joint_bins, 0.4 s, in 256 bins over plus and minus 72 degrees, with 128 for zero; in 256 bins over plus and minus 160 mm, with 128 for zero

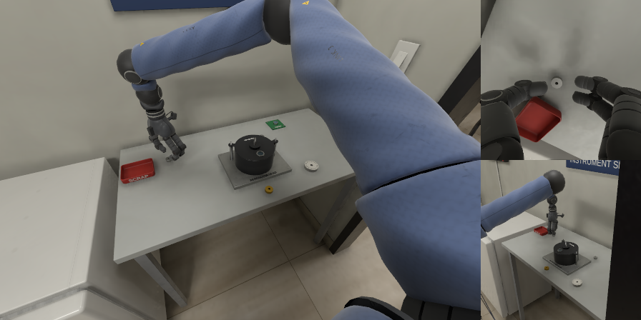R joints 109 5 -114 85 -69 21 -54, 799 125 40, 0 0 -100, -71 -71 0, 43, tips 0 -34 159, 15 32 160, -15 32 160. Torso joints 588. Base. Head -13 43. Camera 139 -20 569, 71 -17 -68, -23 -97 0

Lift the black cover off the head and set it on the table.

137 141 128 143 127 131 163 74 128 128 128 128 128 128 128 128 128 129 128 128 128 128 128
